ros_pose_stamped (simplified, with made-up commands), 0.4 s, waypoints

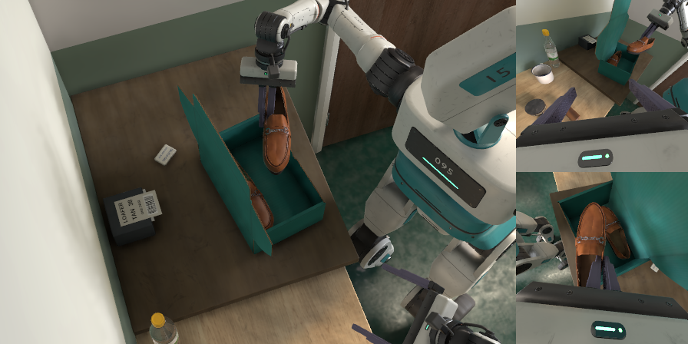R 282 -410 185, 30 26 -92, 69 -72 2, 6. L 428 90 254, 11 -84 -53, -90 -31 31, 128. Base. Camera 905 260 1722, -30 -34 -89, -75 67 0
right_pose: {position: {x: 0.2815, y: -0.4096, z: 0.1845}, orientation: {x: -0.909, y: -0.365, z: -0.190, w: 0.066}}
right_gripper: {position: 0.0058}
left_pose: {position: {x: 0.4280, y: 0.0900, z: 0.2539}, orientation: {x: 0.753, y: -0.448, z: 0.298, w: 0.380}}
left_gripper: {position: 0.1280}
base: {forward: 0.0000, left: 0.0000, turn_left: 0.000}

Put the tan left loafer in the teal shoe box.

right_pose: {position: {x: 0.3444, y: -0.3575, z: 0.1678}, orientation: {x: -0.796, y: -0.572, z: -0.168, w: 0.105}}
right_gripper: {position: 0.0000}
left_pose: {position: {x: 0.4281, y: 0.0903, z: 0.2539}, orientation: {x: 0.753, y: -0.448, z: 0.298, w: 0.380}}
base: {forward: -0.0002, left: 0.0000, turn_left: 0.000}
